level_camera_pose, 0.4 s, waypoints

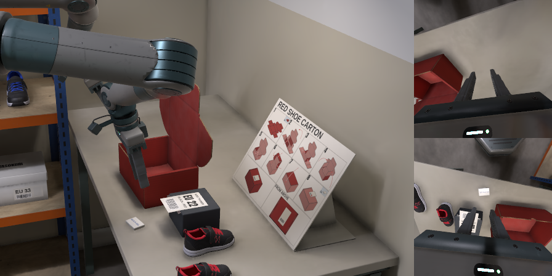R -158 756 1378, 19 98 9, -40 -1 92, 40. L -297 757 1845, 47 88 8, -24 4 97, 44. Base. Camera 898, 1 42 91, 100 -3 0
R461689595519598509460499592040 L426689711547588508476504597044 B500500500

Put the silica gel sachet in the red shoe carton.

R462690596518598508460500592040 L427690712547588507476505597044 B498500500
